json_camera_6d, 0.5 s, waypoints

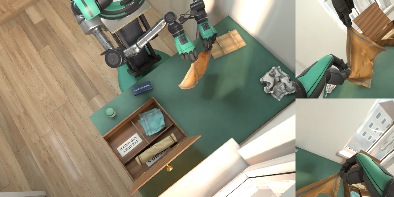R 218 -191 1183, 35 58 74, 31 67 -67, 0, tips 18 40 124, 23 53 124, 6 52 123, -10 43 56, -22 42 51. L 320 -273 1334, 26 70 67, -23 -63 74, 0, tips 22 -46 122, 25 -60 125, 6 -54 124, -10 -43 56, -22 -42 51. Base. Camera 2203, -12 -33 -93
{"right": {"position": [0.218, -0.191, 1.183], "rotation": [0.883, -0.465, -0.061, 0.308, 0.672, -0.674], "gripper": 0.000, "thumb": [0.018, 0.040, 0.124], "index": [0.023, 0.053, 0.124], "middle": [0.006, 0.052, 0.123], "ring": [-0.010, 0.043, 0.056], "little": [-0.022, 0.042, 0.051]}, "left": {"position": [0.320, -0.273, 1.334], "rotation": [-0.938, 0.348, 0.005, -0.229, -0.629, 0.743], "gripper": 0.000, "thumb": [0.022, -0.046, 0.122], "index": [0.025, -0.060, 0.125], "middle": [0.006, -0.054, 0.124], "ring": [-0.010, -0.043, 0.056], "little": [-0.022, -0.042, 0.051]}, "base": [0.000, 0.000, 0.000]}

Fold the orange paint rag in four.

{"right": {"position": [0.225, -0.205, 1.163], "rotation": [0.922, -0.387, 0.009, 0.261, 0.604, -0.753], "gripper": 0.000, "thumb": [0.017, 0.055, 0.118], "index": [0.022, 0.050, 0.122], "middle": [0.006, 0.049, 0.122], "ring": [-0.010, 0.044, 0.055], "little": [-0.021, 0.041, 0.051]}, "left": {"position": [0.283, -0.246, 1.357], "rotation": [-0.948, 0.316, 0.025, -0.192, -0.636, 0.748], "gripper": 0.000, "thumb": [0.016, -0.051, 0.119], "index": [0.023, -0.051, 0.123], "middle": [0.006, -0.051, 0.122], "ring": [-0.011, -0.042, 0.056], "little": [-0.021, -0.041, 0.051]}, "base": [0.000, 0.000, 0.000]}
